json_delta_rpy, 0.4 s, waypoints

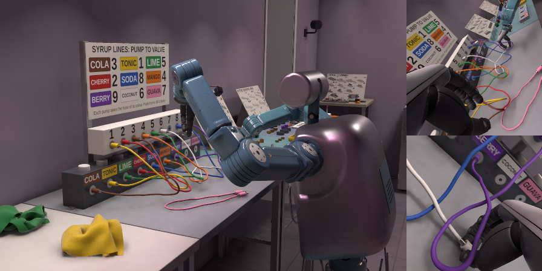R 561 -259 16, 2 -1 -100, 99 -12 2, 11, tips 15 32 124, 24 57 126, 6 58 125. L 423 369 288, 9 -17 -98, -58 79 -19, 25, tips 15 -27 124, 24 -67 126, 6 -67 125. Base. Camera -231 1576 520, 44 -88 -18, -89 -45 0

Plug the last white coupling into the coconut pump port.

{"right": {"position": {"x": 0.4, "y": -2.7, "z": 4.5}, "rotation": {"roll": -0.1, "pitch": -0.3, "yaw": 1.3}, "grip": 0.00, "thumb": {"thumb_x": 2.9, "thumb_y": 29.5, "thumb_z": -12.0}, "index": {"index_x": -3.0, "index_y": -15.0, "index_z": -6.0}, "middle": {"middle_x": -1.1, "middle_y": -13.9, "middle_z": -6.9}}, "left": {"thumb": {"thumb_x": 0.1, "thumb_y": 0.5, "thumb_z": 0.2}, "index": {"index_x": 0.0, "index_y": 0.1, "index_z": 0.0}, "middle": {"middle_x": 0.0, "middle_y": 0.4, "middle_z": 0.2}}, "base": {"forward": 0.1, "left": 0.0, "turn_left": 0.0}}
